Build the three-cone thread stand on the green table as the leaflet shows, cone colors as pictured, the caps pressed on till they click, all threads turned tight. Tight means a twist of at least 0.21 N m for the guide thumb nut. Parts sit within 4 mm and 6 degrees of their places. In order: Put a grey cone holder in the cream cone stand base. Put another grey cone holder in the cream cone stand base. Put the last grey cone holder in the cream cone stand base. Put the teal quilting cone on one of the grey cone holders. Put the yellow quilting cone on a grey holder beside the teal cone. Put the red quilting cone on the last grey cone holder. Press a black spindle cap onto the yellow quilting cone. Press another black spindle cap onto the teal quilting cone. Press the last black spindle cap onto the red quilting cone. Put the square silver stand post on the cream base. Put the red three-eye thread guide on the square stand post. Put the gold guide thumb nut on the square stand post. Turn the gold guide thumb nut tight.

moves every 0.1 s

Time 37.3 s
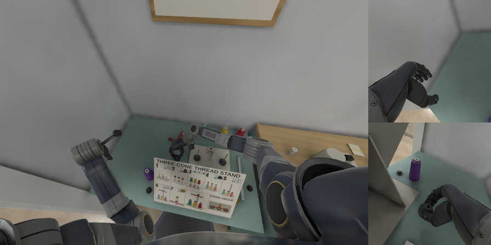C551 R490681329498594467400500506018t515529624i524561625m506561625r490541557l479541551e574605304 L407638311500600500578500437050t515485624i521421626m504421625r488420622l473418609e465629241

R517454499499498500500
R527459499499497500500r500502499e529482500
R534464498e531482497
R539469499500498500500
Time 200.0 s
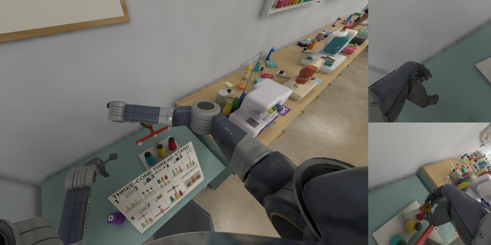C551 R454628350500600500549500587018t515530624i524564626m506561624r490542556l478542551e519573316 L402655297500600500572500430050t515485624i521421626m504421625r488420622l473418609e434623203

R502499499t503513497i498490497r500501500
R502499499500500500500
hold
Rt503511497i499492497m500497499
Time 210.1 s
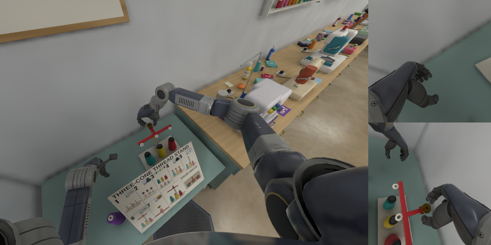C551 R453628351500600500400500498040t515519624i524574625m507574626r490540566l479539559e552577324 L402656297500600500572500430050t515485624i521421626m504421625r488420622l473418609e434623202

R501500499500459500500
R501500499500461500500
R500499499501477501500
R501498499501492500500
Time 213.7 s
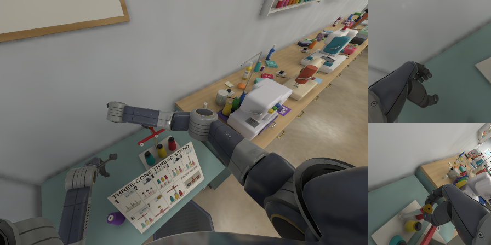C551 R454629350500600500550499587019t515528625i524560625m507563626r490543556l478542551e518579314 L402655297500600500572500430050t515485624i521421626m504421625r488420622l473418609e434623202

R501498498t501512497i500496499m499491497
Rt500506499i500498500m499496499
R501498498t500499500i499500500m500501500
R501498498500499501500t500498500i499502500m500502500
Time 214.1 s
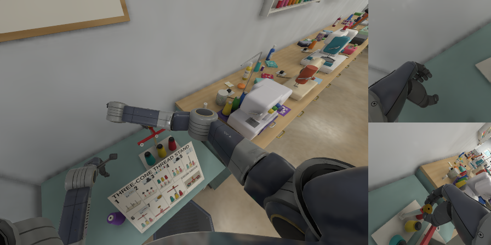C551 R454628350500600500550499587022t514526625i524562626m507565627r490543556l478542551e518579314 L402655297500600500572500430050t515485624i521421626m504421625r488420622l473418609e434623202

R502498498500490501500t500497500i500503500m501503500
R502499499500480500500t500496500i500504500m500503500
R502500500500469500500t500492500i500511500m500509499r500499502l500499501e530502512
R502500499500460500500t500495500r500498506l501498505
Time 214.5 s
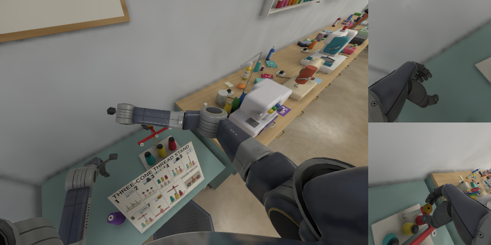C551 R454628350500600500514500599036t514520625i524570626m507572626r490542557l478541551e526581318 L402656297500600500572500430050t515485624i521421626m504421625r488420622l473418609e434623203

R502499499500457500500r500499504l500499504
R501500499499456500500t501500500r500497504l501498504e541502509
R501500499499456500500m499500500r500498504l501498503
R501499499500456501500l501499503e536500504
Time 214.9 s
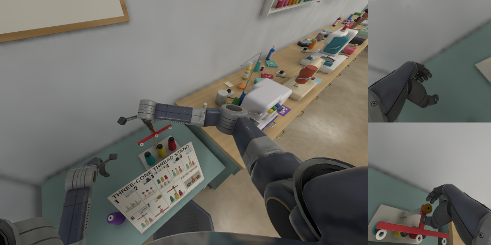C551 R453628350501600500449501586040t515519625i524574626m506575626r490539563l479538557e544582322 L402655297500600500572500430050t515485624i521421626m504421625r488420622l473418609e434623202

R501499499500457501500
R501499499500458501500r500500502l500500501e521496502
R501499500499459501500l500500501e514493502
R501499501499461501500r500501502
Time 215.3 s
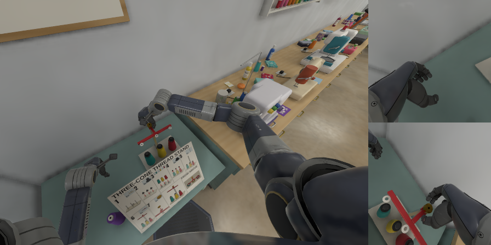C551 R454628350501600500407501538040t515519625i524574626m506574626r490539565l479538559e554580323 L402655297500600500572500430050t515485624i521421626m504421625r488420622l473418609e434623203

R500498500500462501500l500501501
R500499499500462500500
R501499500500461500500
R501499500500458500500
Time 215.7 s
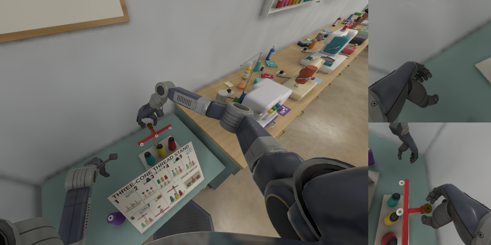C551 R454628350501600500402501479040t515519625i524574626m506574626r490540566l478539560e548581323 L402655297500600500572500430050t515485624i521421626m504421625r488420622l473418609e434623202

R501499499500463500500e465488500
R500499498500480501500
hold
hold
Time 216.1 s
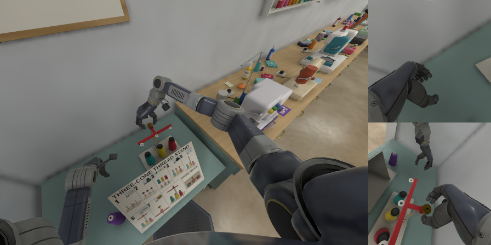C551 R453628350500600500411500455040t515519625i524574626m506574626r490540566l478539560e539578322 L402655297500600500572500430050t515485624i521421626m504421625r488420622l473418609e434623202

hold
R502500499
Rt500503500i500497500m500497500
R502500499t500506500i500495500m500494500
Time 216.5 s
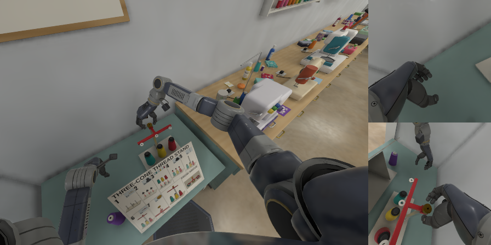C551 R453628350500600500411500455037t515521625i524573626m506573626r490540566l478539560e539578323 L402655297500600500572500430050t515485624i521421626m504421625r488420622l473418609e434623202

R503500499i500495500
R503500499t500505500i500494500m500494500
Rt500505500i500494500m500494500
Rt500505500i500494500m500494500
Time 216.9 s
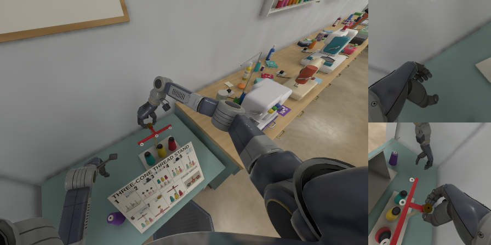C551 R454628350500600500411500455023t515527625i524565626m506565626r490540566l478539560e540578323 L402655297500600500572500430050t515485624i521421626m504421625r488420622l473418609e434623202

Rt500505500i500494500m500494500
R500500499500506500500t500502499i500499499m500498499
R500500500500514500500t500508498i500498499m500497498r500500499l501500499
R501500500500526500500t501513496i499496498m500495497r500500497l501500497
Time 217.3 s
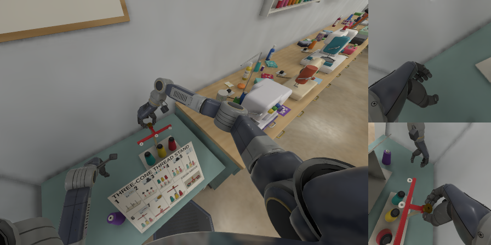C551 R454629350500600500405500470021t514528625i524563625m506564626r490540566l479539559e543579323 L402655297500600500572500430050t515485624i521421626m504421625r488420622l473418609e434623202

R502499500500537500500t502515496i499494499m500493497e530503501
R501499499500540500500r500500497l501500497
R501499498500539501500m500492497r500500497e517501500
R500499498500538501500i499495498r500500497l500500498
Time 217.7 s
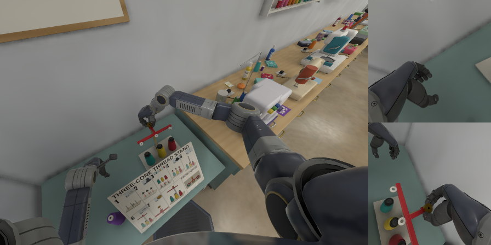C551 R454629350500600500404500528019t515529624i524562625m507564625r490540562l479539555e553580323 L402655297500600500572500430050t515485624i521421626m504421625r488420622l473418609e434622202

R501499498500538500500r500500497l500500498
R501499499500539500500
R500499499500542500500r500501497l500501498
R500499499500545500500e472499500
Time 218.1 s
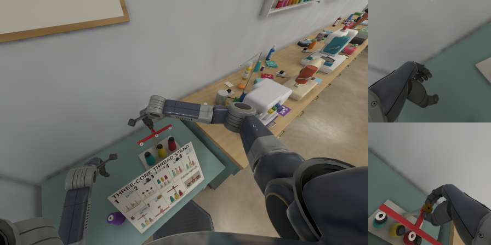C551 R454629350500600500438500579020t515529624i524562625m507564625r490541558l479540553e551580323 L402655297500600500572500430050t515485624i521421626m504421625r488420622l473418609e434623202

R501499500500546500500
R501499500500545499500t503514496r500501498l500501499
R501499499500545499500e455496493
R501499499500546499500
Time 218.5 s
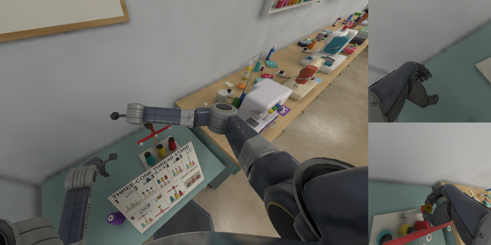C551 R454629350499600500503500600019t515529624i524563625m507564625r490542557l478541552e535580321 L402655297500600500572500430050t515485624i521421626m504421625r488420622l473418609e434623202

R501499499500546499500m499492497r499501499l500501499
R501499498499542500500
R502499497500526500500
R503499498500509499500
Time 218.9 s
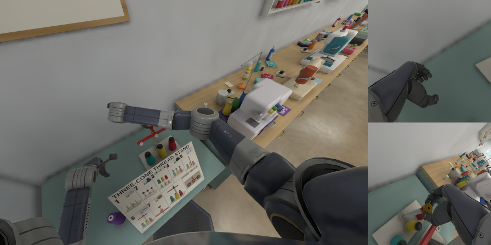C551 R454629350500600501550500587019t515529624i524563625m506564625r489542556l478542551e519579315 L402655297500600500572500430050t515485624i521421626m504421625r488420622l473418609e435623203

R503498499
hold
hold
hold
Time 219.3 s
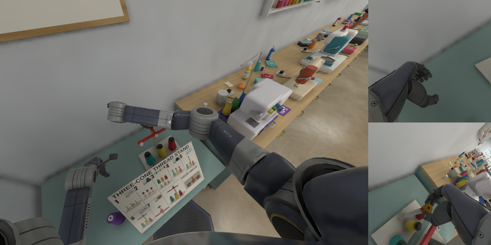C551 R454629350500600500550500587019t516529624i524563625m506564625r489542556l478542551e518579314 L402655297500600500572500430050t515485624i521421626m504421625r488420622l473418609e434623202

R500498498t501507499i500497500m500496499
Rt499500500i500499500m500499500
R501498498t500499500i500501500m500501500
R501498498500499500500t500498500i500503500m500503500
